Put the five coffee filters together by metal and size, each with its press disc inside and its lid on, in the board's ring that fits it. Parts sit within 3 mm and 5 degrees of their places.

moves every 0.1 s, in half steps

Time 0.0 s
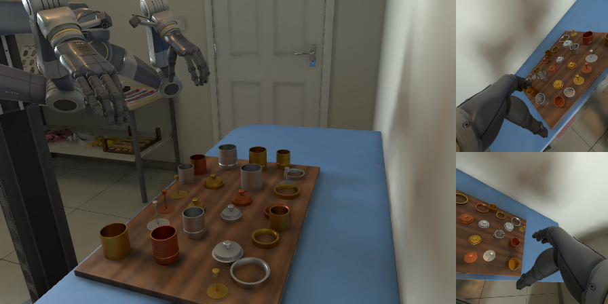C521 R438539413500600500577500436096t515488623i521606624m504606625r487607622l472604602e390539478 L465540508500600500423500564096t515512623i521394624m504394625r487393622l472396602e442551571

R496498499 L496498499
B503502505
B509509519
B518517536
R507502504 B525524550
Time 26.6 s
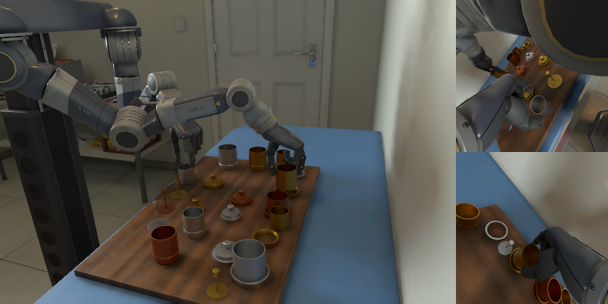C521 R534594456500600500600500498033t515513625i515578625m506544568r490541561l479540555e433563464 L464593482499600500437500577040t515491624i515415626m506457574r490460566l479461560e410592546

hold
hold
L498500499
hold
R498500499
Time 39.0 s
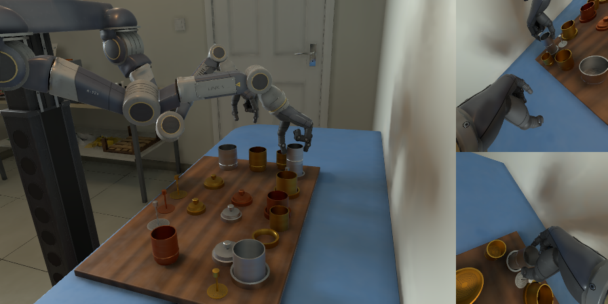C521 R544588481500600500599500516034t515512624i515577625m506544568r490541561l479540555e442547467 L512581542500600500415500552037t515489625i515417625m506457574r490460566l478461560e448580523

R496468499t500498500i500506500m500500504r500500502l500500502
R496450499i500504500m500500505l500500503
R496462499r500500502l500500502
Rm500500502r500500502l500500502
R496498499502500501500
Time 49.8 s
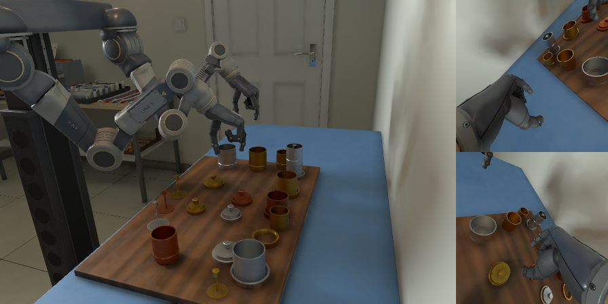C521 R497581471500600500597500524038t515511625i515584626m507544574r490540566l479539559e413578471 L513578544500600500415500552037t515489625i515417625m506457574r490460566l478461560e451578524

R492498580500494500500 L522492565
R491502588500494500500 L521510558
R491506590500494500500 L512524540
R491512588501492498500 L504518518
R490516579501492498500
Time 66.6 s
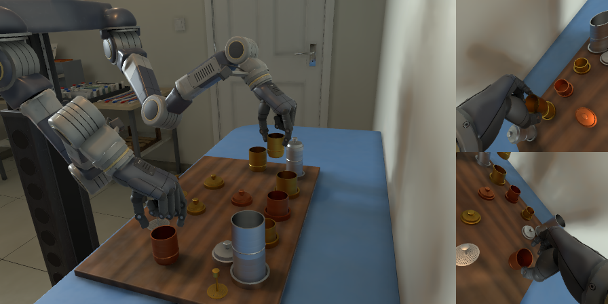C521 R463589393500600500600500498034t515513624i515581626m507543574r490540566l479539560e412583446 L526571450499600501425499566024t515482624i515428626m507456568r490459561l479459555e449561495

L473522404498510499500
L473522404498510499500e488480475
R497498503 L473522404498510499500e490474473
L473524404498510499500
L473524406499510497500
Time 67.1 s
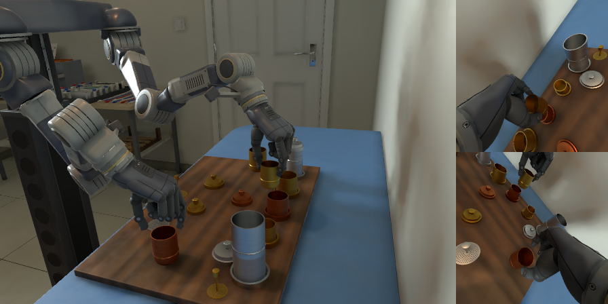C521 R463590393500600500600500498034t515513624i515581626m507543574r490540566l479539560e412583446 L519577425499600500431499572024t515482624i515428626m507456568r490459561l479459555e446555488

R499498502 L475526407499510497500
L475530411498510499500
L480530434498508499500
L488528462498504499500
L494516485498502499500
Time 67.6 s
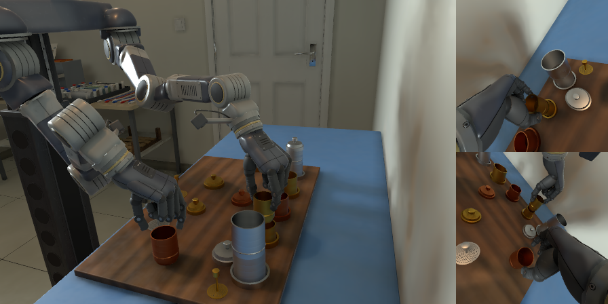C521 R463590393500600500600500498034t515513624i515581626m507543574r490540566l479539560e412583446 L514587404500600501437499578024t515482624i515428626m507456568r490459561l479459555e448544484

hold
hold
L499498504
hold
hold
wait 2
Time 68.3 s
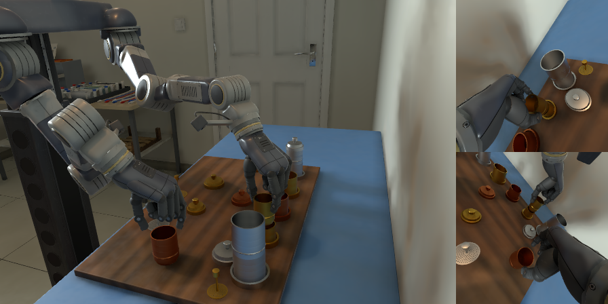C521 R463590393500600500600500498034t515513624i515581626m507543574r490540566l479539560e412583446 L514587404500600500437500578024t515482624i515428626m507456568r490459561l479459555e448544484

R501498504 L500498506
hold
hold
L499496504
hold
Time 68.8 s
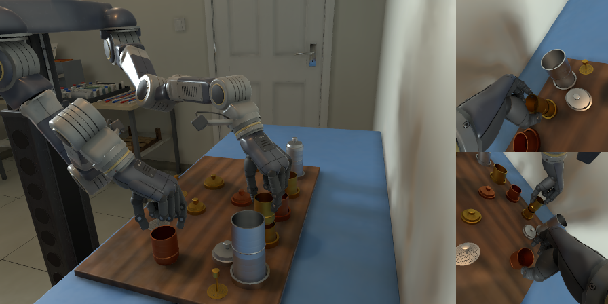C521 R463590393500600500600500498034t515513624i515581626m507543574r490540566l479539560e412583446 L514587404500600500437500578024t515482624i515428626m507456568r490459561l479459555e449544484

hold
Rt500494500i500506500 L499502504
L499508502
L499512502t502495500m500500499r499499499
L499510502
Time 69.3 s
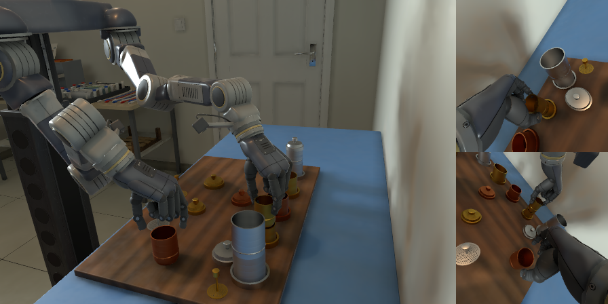C521 R463590393500600500600500498042t515508624i514586626m507543574r490540566l479539560e412583446 L514588404500600500437500578025t515482624i515428626m507456568r490459561l479459555e449544485

L497510503
L497510503
L499506504t499494499
hold
hold
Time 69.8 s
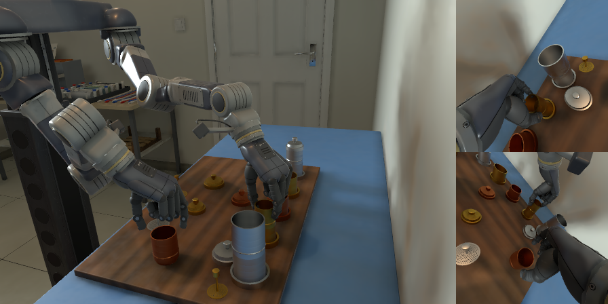C521 R463590393500600500600500498043t515507624i514587626m507543574r490540566l479539560e412583446 L514591404500600500437500578024t516482624i515428626m507456567r490458560l479459555e449545485

hold
R499522504t500510500i500494500 Lt500497500i500503500
R497542503t500514500i500490500 L497496503t501500500i500501500
R497536503i500490500 Lt500502500i500499500
R499520502t500503500i500495500 Lt500503500i500497500
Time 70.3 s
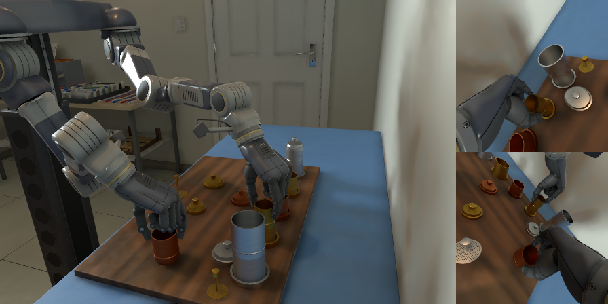C521 R463595393500600500600500498030t515517624i514580626m507543574r490540566l479539560e407586447 L514590404500600500437500578026t516483625i514428626m507456567r490458560l479459555e449545485

R499510502t501500500i501496500r500500499 L499496504t500504500i500496500
Rt501502499i501495499m500500498r500500497l500500498 L499490504t500507500i500491500m500500502r500500501l500500501
Rt501505499i501494499m500500497 L498472512t500512500i501486500m500500504r500501503l500501502
R501494504m500500497r500500497l500500497 L498454525500498500500t500508500m500500505r500502503l500502503
R508478509m500500497 L501452553m500500504r500501503
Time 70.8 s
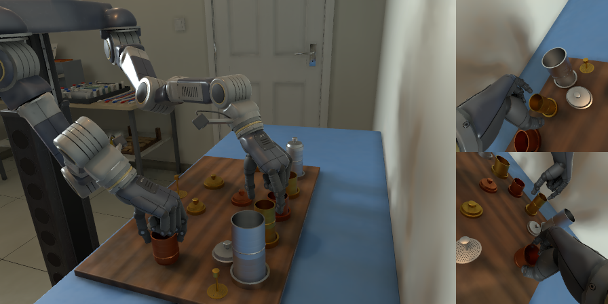C521 R463597393500600500600500498030t515516624i515578625m507543571r490540564l479539558e406586447 L514586405500600500437500578043t516493625i515415626m507456570r490459563l478460556e448547485

R522460516t500505500r500501498l500501498 L501458583500496500500l500500502
R547456531m500500498e542478508 L504472601500494500500r500500502e478552520
R567460544e544474515 L504484605502494501500t499500500m500500501l501500501
R577468552e538476517 L504492605502494501500
R581474553r499501499l500500499 L503496604
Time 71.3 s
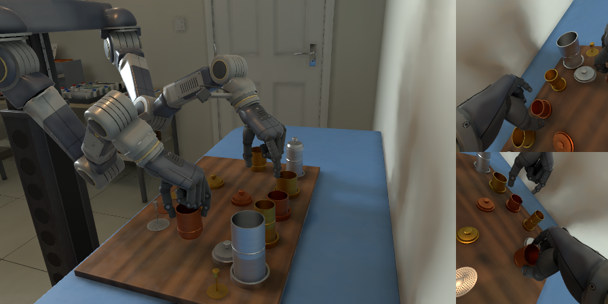C521 R478588402500600500600500498030t515516624i515578625m507543568r490541561l479540555e416581450 L516578431501600500433501574046t515495625i515411626m507457574r490460566l479461559e442561491

R581478553 L503500604501496503500
R582480551 L504502607501494503500
R582482551 L504502607502494501500
R581482553 L503502604502494501500
R579484552 L505504603500494500500
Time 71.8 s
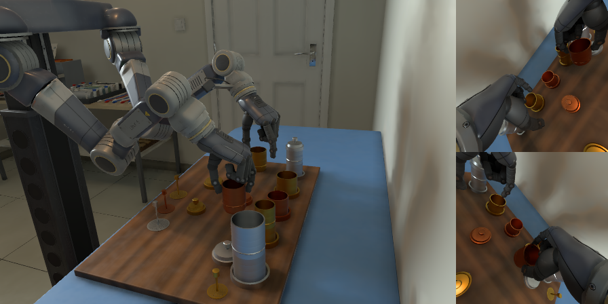C521 R501583416500600500600500498030t515516624i515578625m507543568r490541560l478540555e425573454 L517579460500600500429500571046t515495625i515411626m507457574r490460566l479461559e440571500

R579486552 L505504603500494500500e502520526
R581488553 L503506602501494503500
R578492550 L501510602501494503500
R559504537e524470510 L502520600500496500500
R537512523 L502526594500496500500
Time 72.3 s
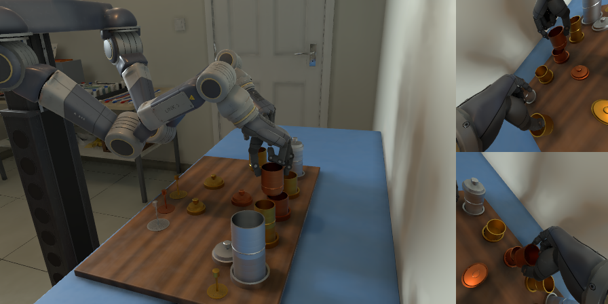C521 R522581429500600500600500498030t515516624i515578625m507543568r490541560l478540554e434564457 L518582488500600500426500567046t515495625i515411626m507457574r490460566l479461559e440577509

R515510511 L501532566
L499534535502498501500
L497522514
hold
hold
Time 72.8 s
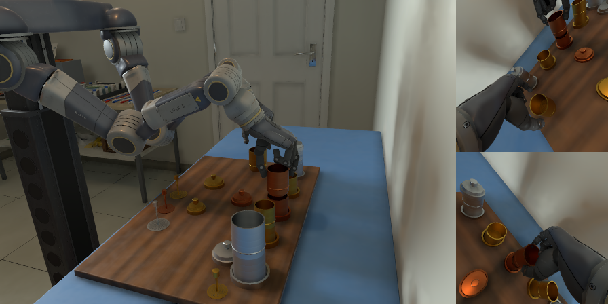C521 R524583430500600500600500498030t515516624i515578625m507543568r490541560l478540554e434563457 L518588498500600500425499566046t515495625i515411626m507457574r490460566l479461559e439581514

hold
hold
hold
R497498497 L498500495
hold
